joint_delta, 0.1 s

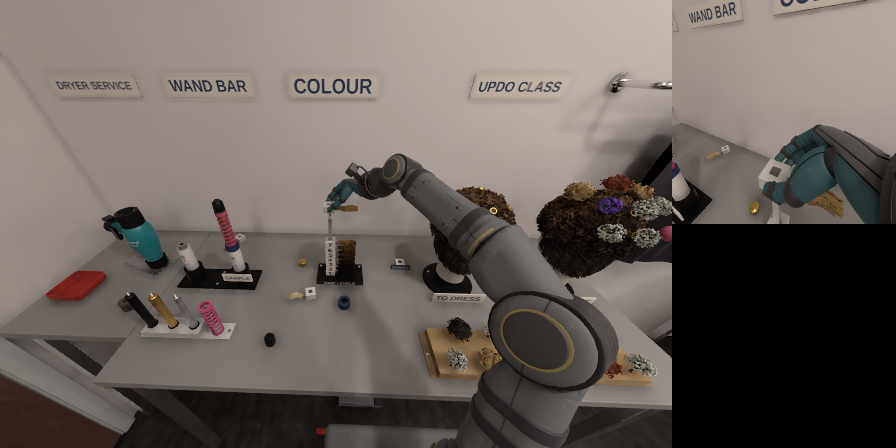R joints 46 25 74 76 3 47 24, 546 193 276, -6 69 -72, 100 9 0, 25, tips 13 20 104, 18 57 106, 3 57 106. Torso joints 348. Base. Camera 28 162 577, 82 3 -58, 3 -100 0

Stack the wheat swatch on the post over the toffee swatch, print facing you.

R513499507523507483491485t501513497i500490498m500496499 B500500500
